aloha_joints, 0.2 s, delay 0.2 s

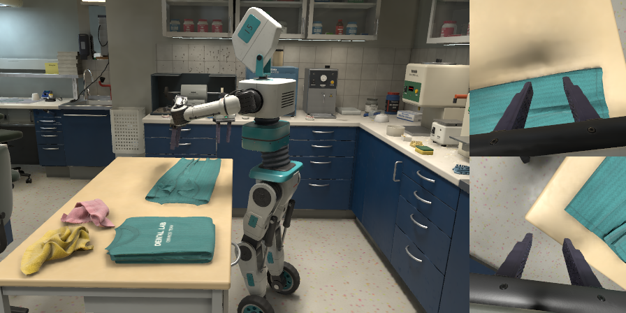R joints 59 45 -62 117 -109 103 -83, 406 -193 917, 4 0 -100, 55 84 2, 55. L joints 75 19 -75 80 65 -95 75, 553 98 924, 15 6 -99, 30 -95 -1, 55. Torso joints 397. Base. Camera -727 1805 1442, 45 -85 -26, -88 -47 2
[1.306, 0.339, -1.308, 1.400, 1.135, -1.658, 1.303, 0.43, 1.031, 0.791, -1.084, 2.046, -1.907, 1.791, -1.442, 0.43, 0.397, 0.000, 0.000, 0.000]

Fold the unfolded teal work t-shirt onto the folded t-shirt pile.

[1.299, 0.206, -1.326, 1.274, 1.088, -1.633, 1.360, 0.41, 1.068, 0.700, -1.156, 1.992, -1.917, 1.770, -1.670, 0.41, 0.397, 0.000, 0.000, 0.000]
